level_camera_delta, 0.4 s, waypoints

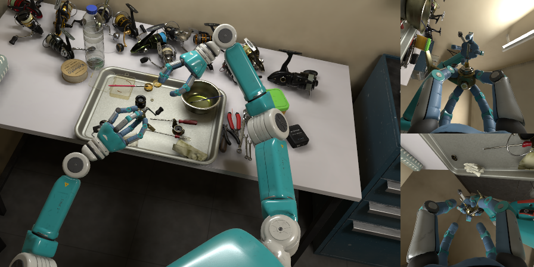R 26 893 909, -69 55 -47, 44 -20 -87, 55, tips 0 -34 123, 35 0 123, 0 34 123, -34 0 123. L -47 914 804, 71 -33 62, -70 -28 66, 28, tips 0 23 123, 26 0 123, 0 -19 122, -16 0 121. Camera 1097, 10 77 64, 99 -13 0

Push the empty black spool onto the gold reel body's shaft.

R480530525481550453501t500500500i500500500m500500500r500500500 L487504473522477551485t501481490i473501486m504517491r511501494
